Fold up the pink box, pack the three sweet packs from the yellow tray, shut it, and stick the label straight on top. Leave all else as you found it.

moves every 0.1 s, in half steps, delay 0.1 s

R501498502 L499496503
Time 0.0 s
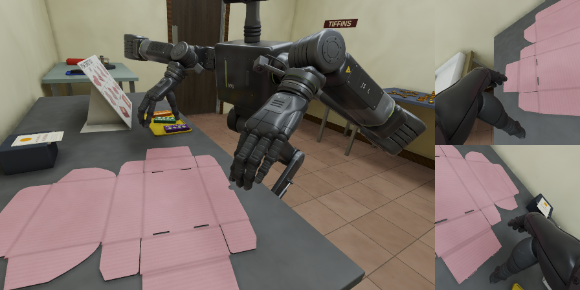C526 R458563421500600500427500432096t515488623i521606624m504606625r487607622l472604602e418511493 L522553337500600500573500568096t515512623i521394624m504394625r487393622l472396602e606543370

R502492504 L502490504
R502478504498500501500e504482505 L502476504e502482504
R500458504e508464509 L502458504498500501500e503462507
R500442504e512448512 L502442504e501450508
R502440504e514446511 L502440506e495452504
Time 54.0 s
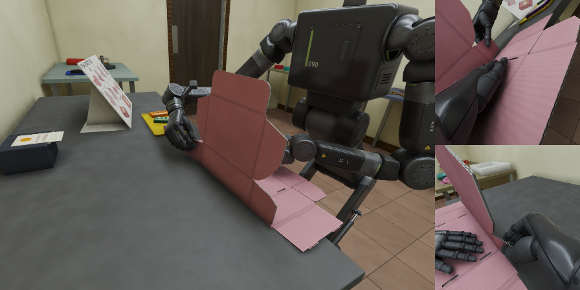C526 R486578410558574465465483408000t514540624i520554625m502550624r488548622l473550609e517555505 L526604403463593505592538486029t555396574i527357597m505347602r483356598l460377585e642573379

R529502516479500533500 Li500503503
R529506516479502531500r501494497
R529510516479504531500 Lm499514514r498502503
R528514514479504531500
R528518514478506529500t505536480r501498499 Lr498502502
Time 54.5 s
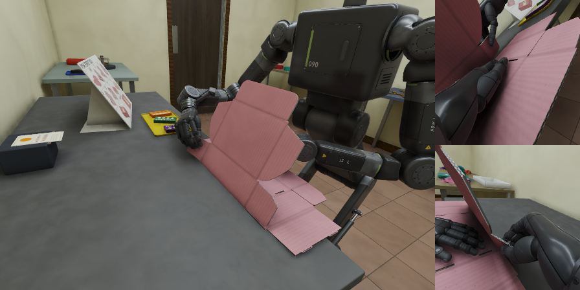C526 R491578413534578448471457415000t514540624i520554625m502550624r488546621l473550609e531560515 L526603403463593505592538486029t555396574i527357598m505347603r483355598l460377585e642573379

R527524512479506527500 Li499503502m498515514r498503503
R524526511481506521500 Lr498503502
R516522506490504513500 Lr498502502
Li500502502m498515513
Li500501502
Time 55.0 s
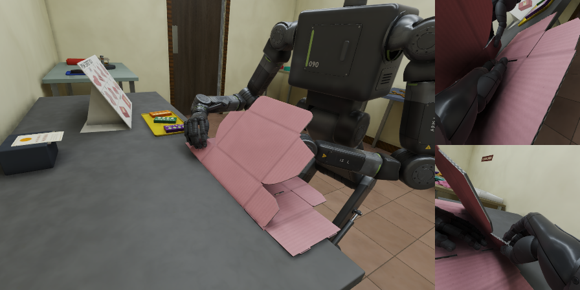C526 R493580415519574435475440424000t515540624i520554625m502550624r488547621l473550609e543564517 L526603403463593505592538486029t555396574i526358597m505347603r482356598l460377585e641573378

R506514499504498498500 Lm498513512r499501502
Li500502503m498514513
Lm498514513r499501501
R506514498 Lr499505504
R508516499504500498500 Lr499502501
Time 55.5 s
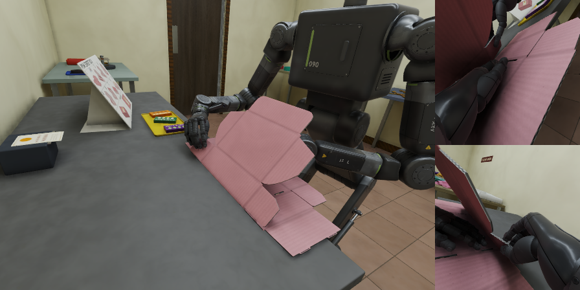C526 R493580415518574435475439424000t515540624i520554625m502550624r488547621l473550609e543564517 L526604403463593505592538486029t555396574i527357597m505347602r482356599l460377585e642573378

R512518503502506499500 Lr499501500
R518520505500510500500 Lr499501499
R520520506500510500500 Lr499501499
R515514504503510492500 Lm498513512r499501499
R501504497510508478500 Lr499501498
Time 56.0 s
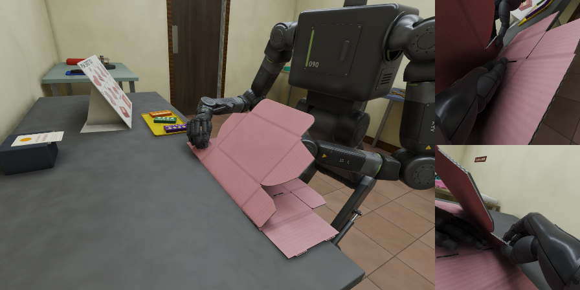C526 R495581416513571431469437429000t515540624i520555625m502550624r488547621l473550609e550566518 L526603403462593505592538486029t555396574i527357597m505347603r482356599l460377585e642573378

R490496491515508465500 Lm497512512
R482492488517510458500 Lm497512512r500502500
R481492486520512454500 Li500502502r500498496
R480492485520512454500 Lr501500500
R478494485520514454500 Li501502503r501500500
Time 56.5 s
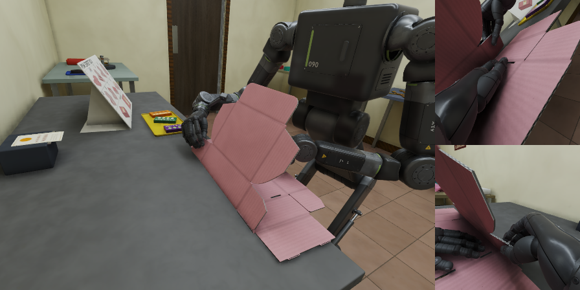C526 R491579414530572438445460427000t514540624i520554625m502550624r488547621l473550609e540562519 L526604403463593505592537487030t555396574i526356596m504346601r482355595l460377585e642573378

R477496486520516454500 L502520499r501499501
R473496488520520456500 L499520503i502503504m498514513r500500502
R466498493519524459500 L493520509i502502502
R464500498519524463500m503488493r500498499 L490520513i503503503
R465500500517522469500 L491520515i503502502m500515514r501501502
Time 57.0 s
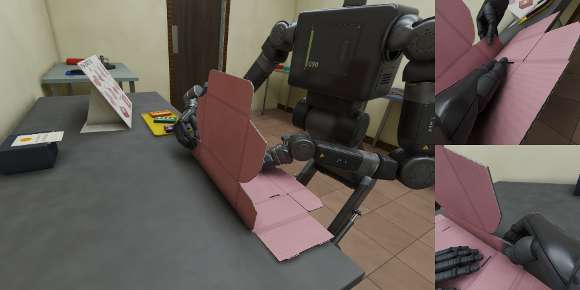C526 R485578412544568441427490433000t514540624i520553625m502550624r488547621l473550609e532560516 L525604403463593505592537487030t555396574i525355596m503346600r482354596l460377585e641574380

R471500499515516478500 L495520513i503503504r501502502
R484498498509508490500 Li503504504r501502503
Li503503503m501516515
Lr501503503
Li502505505m502516515r500501501
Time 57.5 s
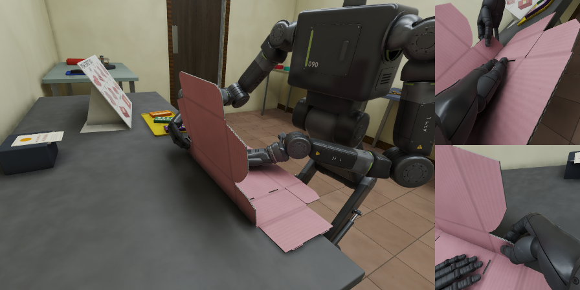C526 R481579412548566442421505439000t515540624i521553625m507550624r488547621l473550609e528559513 L523604405464593505592537488030t555396574i527355595m503346600r482354596l460377585e638574382

R499496498500500500500t502528486i499485493m498490495
Rt501510497i500495498m499497499r500499500 Li501505505m502517516r500503503
Rt500499500i500501500m501500500r500501500 Lm502517516
Rt500499500m503501500r500502500l500502500 Li500505506r500503503
Rt500499500i500501500m501502500r500503500l500503500 Li500505506m503517516r500503503
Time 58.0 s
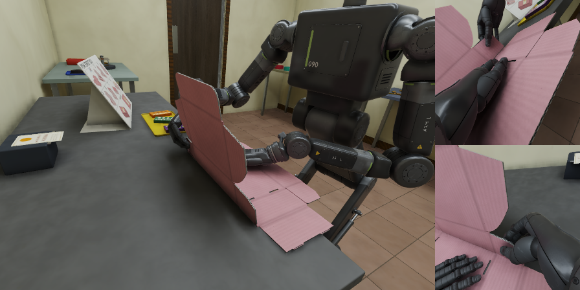C526 R481578412548566442421505439001t515538624i520555625m506551625r488547621l473550609e528559513 L523604406464593505592537488030t555396574i528356596m503346601r482355597l460377585e638574382

Rt500499499i500502499m501503499r500503500l500503500 Lr500503503
Rt500496500i500505500m501507500r500507500l500506500 Li500505505r500503504
Rt500489500i500512500m500512501r500513500l500515500 Lr500503504
Rt500485500i500517500m499515501r500517501l500518501
Rt500483500i500517500m500518500r500518500l499516501 Lr500503503
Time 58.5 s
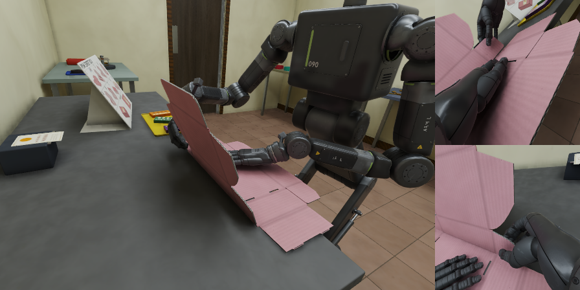C526 R481578412548566442421505439019t515529624i521565625m507561625r488559621l473563609e528559513 L523603406463593505592537488029t555396574i528357597m503347602r483355598l460377585e638574382

Rt500483500i500516500m499517500r500517500l499519500 Li499504505m503517515
R499502498t500483500i500516500m498518500r500519500l500520499
Rt500482500i500516500m498519500r500518501l501519497
Rt500485500i500514500m498517500r500518500l501513496 Lm504516515r500502503
Rr500513499l500508497 Li499504504
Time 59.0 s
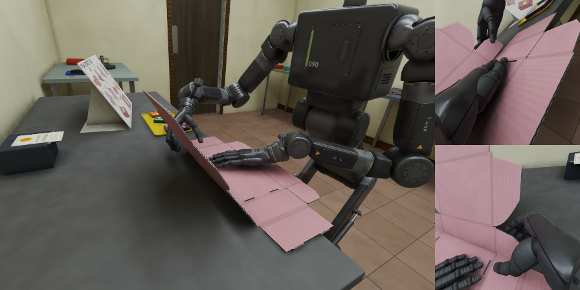C526 R481578413548566442421505439080t515499625i521595626m504594625r488592622l472595607e528559513 L523603406463593505592537487029t555396574i527357597m504347602r483355598l460377585e638574382

Rr500507499
hold
Li498504504r499503503
R496498500
R485488505
R471476513 Lm504517515r499502502
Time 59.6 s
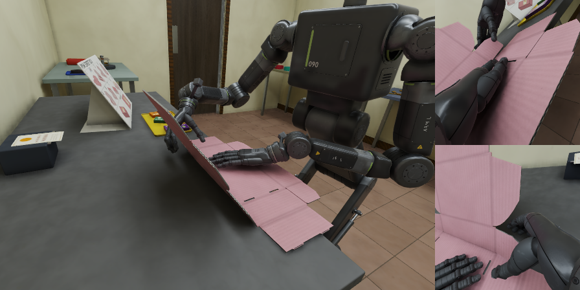C526 R480578413548566442421505439088t515496624i521598625m504598625r488599621l472599605e527559514 L523603406463593505592537488029t555396574i527357597m504346602r482355598l460377585e638574382

R463466520 L506520499
R464460529502494504500 L506512499
R467454534502480514500 L506484498e484500487
R472450536502464525500 L508454494498502486500m505516514e477498473
R486454532504454533500 L516438476497512484500i499501501r500500499e474492439
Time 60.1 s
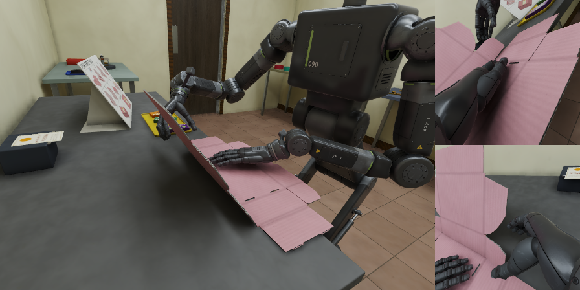C526 R472568421548571449429498430088t515496624i521598625m504598625r488599621l472599605e520552516 L524599405467594504593534487023t555396574i526360600m508356611r482357599l460377585e637574380

R506464528504450535500 L528438455497522482500i501497497m501505504r501499498e476482406
R523474523503450538500 L543446433497534482500m497491492r501498498
R533480521503450538500 L553462427497542484500i501497497m496486488
R538484518503450538500 L561480425499550492500
R542486512503450538500 L566492430504554498500m498494494
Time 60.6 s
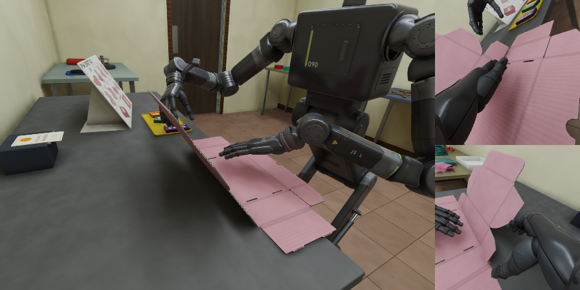C526 R476562428541586469462485409088t515496624i521598625m504598625r488599621l472599605e515547518 L533589393479598508591522464027t555396574i527357597m505351606r483355597l460377585e635568357

R545492509503450536500 L571500437506558504500m499497497e553412390
R547494503503452536500 L576502443510558509500e553416416
R551494497504452535500 L582506453515556513500
R554494488504452535500 L586508467518548516500
R559500466507452532500 L593514499524532520500
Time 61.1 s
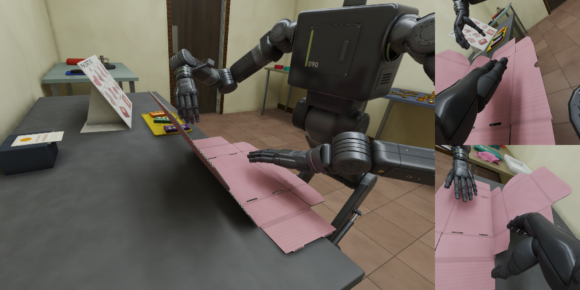C526 R488561429519597487513484402088t515496624i521598625m504598625r488599621l472599605e512544519 L554590379480594526559533426030t555396574i527356597m504346602r483355597l460377585e650545331

R564508442509456526500 L597522532529516522500
R568514420510462522500 L600530550531504521500
R568518410508470518500 L596536554530500520500
R568526405508478514500 L587544554530500520500
R563532409507482510500 L572552551528500520500
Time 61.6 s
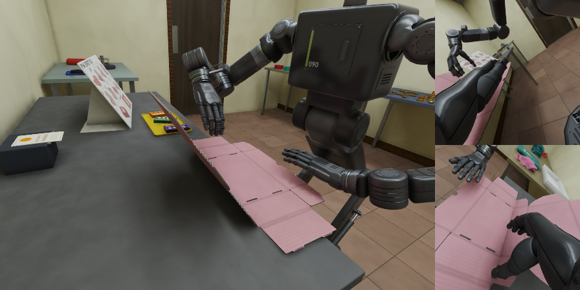C526 R504565411503600498544497410088t515496624i521598625m504598625r488599621l472599605e507547500 L577597390466580550545560434030t555396574i527356597m504346602r483355597l460377585e672544342

R552544425505488507500 L543574544526498519500
R541554443502494504500 L516596541522494516500
R528558464 L489604544516490511500
R517558479 L476594550509488507500e458564573
R507552491 L465562550503486503500e466544556
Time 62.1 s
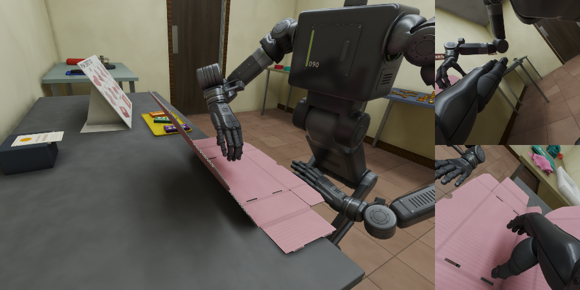C526 R513576398500600500549501413088t515496624i521598625m504598625r488599621l472599605e510552489 L581616401454565560540576448030t555396574i527356597m504346602r483355597l460377585e672556360

R501546497 L456526545501484502500e480528544
R500540500 L435504541500482500500e478524540
R500538500 L413496536500480500500e468528538
R498528501 L403490529500480500500
R498522501 L412490523499484498500
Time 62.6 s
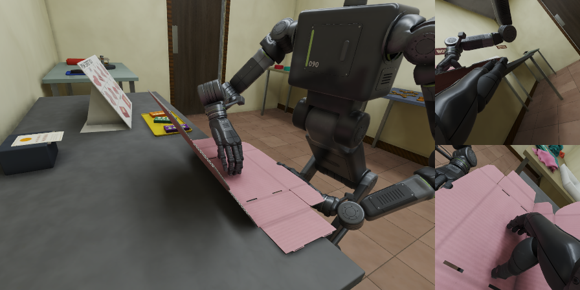C526 R514587397500600499549500413088t515496624i521598625m504598625r488599621l472599605e514556490 L563621412444564553547577457030t555396574i527356597m504346602r483355597l460377585e662566374

L446492510499490498500
L477496501
R498514501t501500500
hold
Rt501500500
hold
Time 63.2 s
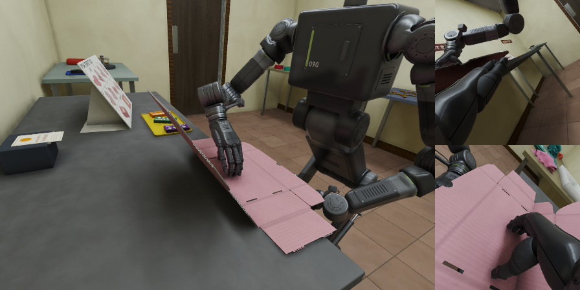C526 R514587397500600498549499413088t515495624i521598625m504598624r488599621l472599605e514556490 L556620413442564550549577458030t555396574i527356597m504346602r483355597l460377585e659568376

Rm500501502
Rm500502502 L497500497
hold
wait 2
R499516503 L514486487500506500500
R499518503 L528470479500508500500
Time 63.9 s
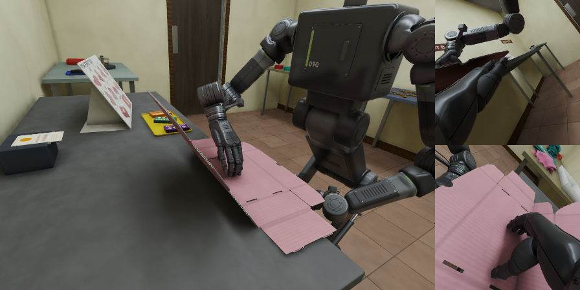C526 R514587396500600498549498413088t515495624i521598625m504598625r488599621l472599605e514556490 L556620413442564550549577458030t555396574i527356597m504346602r483355597l460377585e658568376

R499520503 L537452486497502499500
L534440503496492495500
L524430509495486493500e562460482
Rt500501500m499503501 L508424503494486492500m501499498r500498498
L490424491491490489500m501496495
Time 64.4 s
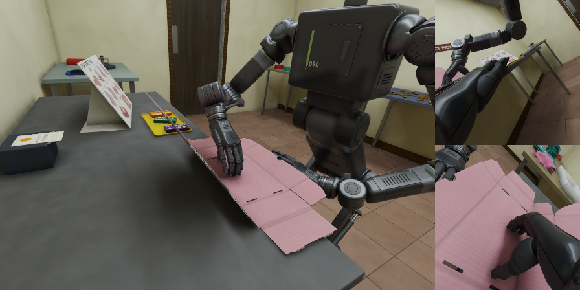C526 R514587396500600498549498413089t515494624i521598625m504597625r488599621l472599605e514556490 L564605411444570545555572458028t555396574i527356597m504349604r482359602l460379587e672559368

L476430480488494488500m501498497
Rt501502501 L469446474488498488500m500499499l500497497
Ri501500500 L470468476489500490500r500496496
Rm500504501 L473480477492500491500r499497496e442466407
L473482479492500491500l496493492e461480445
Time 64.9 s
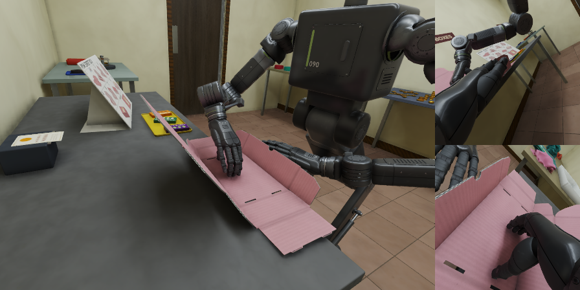C526 R513587396499600498549498413088t514495625i521598625m502598625r488599621l472599605e514556490 L559595406451579537564561453030t555396574i527356597m504346602r483354597l464381590e663551343

Rt503501500 L471484478490500487500r499500500e482506493
Rm502503502 L466490471483500477500r500501501l495495494e489532531
L464500463478496470500l495496494
L466508462476494469500l495497495
Rt504500500m503503501 L474512470480494474500l495500499
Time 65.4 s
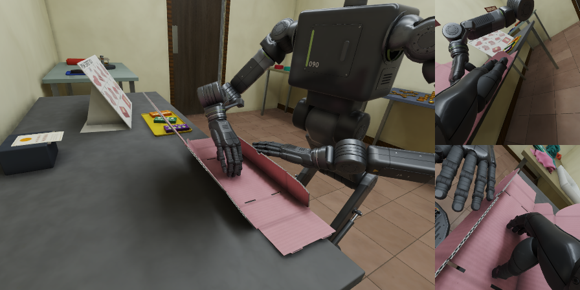C526 R513587396499600497549498413087t514496624i521598625m502599626r488599621l472599605e514556490 L553594400466591525573542446030t555396574i527356597m504346602r482355598l462374582e658556346

R502520506 Ll495501500
Rm503502501 L504502494500500496500
Rm503502501 L527492506507510506500l495502501
Rt503498501 L549492518511520510500l495500497
Rm503501500 L564508527515526513500l497502500
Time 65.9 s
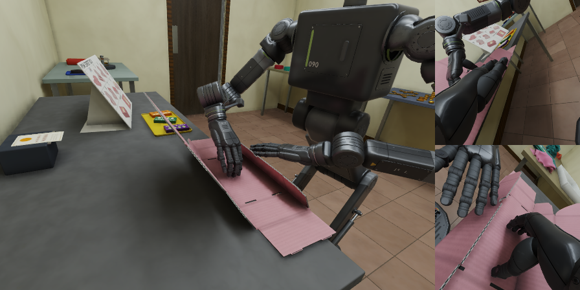C526 R514587396499600498549498413087t516497625i521598625m504600626r488599621l472599605e514556490 L556592400468591525570541441030t555396574i527356597m504346602r482355597l458377585e658553343

Rt502497500m503501500 L571524517516528511500e522440449
Rt500500499i500498500m500501500 L564528481509524505500l499498495e520444456
Rt499508501i500495501m499499501 L553518451504518500500l500496494e525448467
Rt499516501i499492501m499496500 L538504438499510498500l503499499
Rt500514502i499494501m499496501 L528494440498506496500l503500500
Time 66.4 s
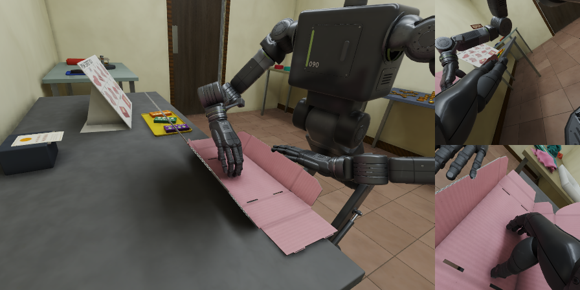C526 R514587396499600498549499413086t516496625i521595626m505600625r488599621l472599605e514556490 L571595396468587537556549433030t555396574i527356597m504346602r482355597l458378586e665539333

Rt500511501i500497501 L527490441l502500500
Rt500507501i500498500m500497501 L525490441498502494500l501500500
Rt500506501i500499500 L525488441496502495500l500497497
Rt500505501m500498501 L525486443494502496500
Rt500504500i500501500 L525484443494502496500
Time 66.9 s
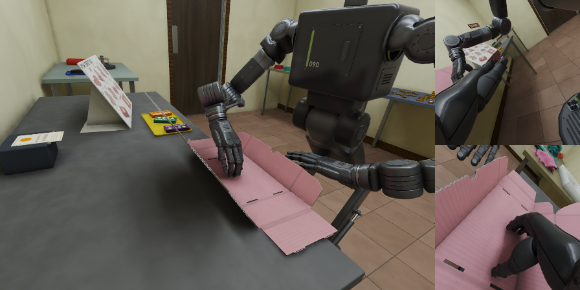C526 R514587396500600499549499413085t515497625i521595626m504599625r488599621l472599605e514556490 L579593381472589535556545431030t555396574i527356597m504346602r482355597l461378587e670528329

Rt500503500 L528480438493500494500
Rt500502500 L536474421492500492500
L535472419491500493500l499499498
Rt500501501i500502500 L522482449
L505494482498500496500l500500499
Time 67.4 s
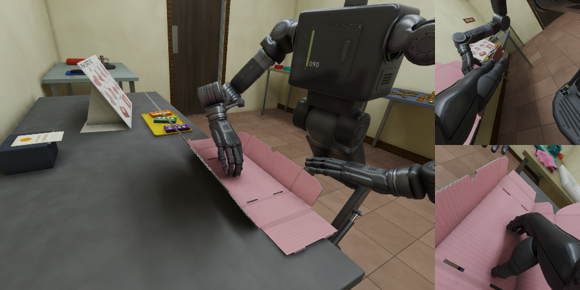C526 R514587396500600498549499413086t516496625i521596626m504599625r488599621l472599605e514556490 L587587365475592529558538428030t555396574i527356597m504346602r482355597l460378587e674511324

Rt500501500 Ll500500499
Rt500504500i500499500 Ll500500499
Rt500509501i500496500m500497501 Ll500500499
Rt500508501i500497500 L496500502l499497496
Rt500505501i500499500m500498501
Rt500503501i500501500 Le505510507
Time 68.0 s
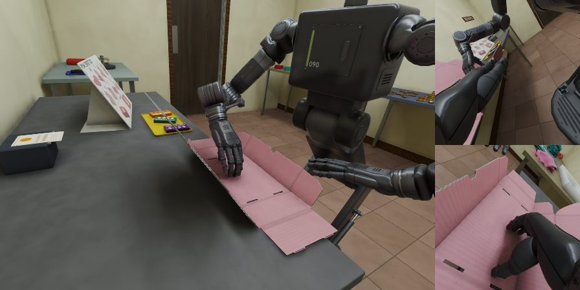C526 R514587396499600499549499413086t515496625i521595626m504599625r488599621l472599605e514556490 L587587365476593530558538428030t555396574i527356597m504346602r482355597l461380589e673511324

Rt500502500 Le513518514
Rm500499501 Le519532524
Rt500501500i500501500 Le524538531
Le526548539
Le524554544
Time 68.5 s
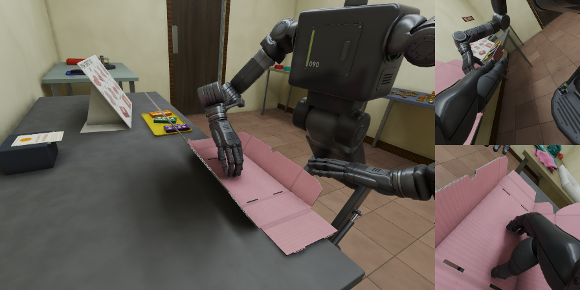C526 R514587396500600499549499413087t515496624i521596626m504599625r488599621l472599605e514556490 L587587365476593530558538428030t555396574i527356597m504346602r482355597l460379588e678519330

Le522560551
Rt500501500i500501500 Le519564555
Le514568562
Le507568562
Le502546545
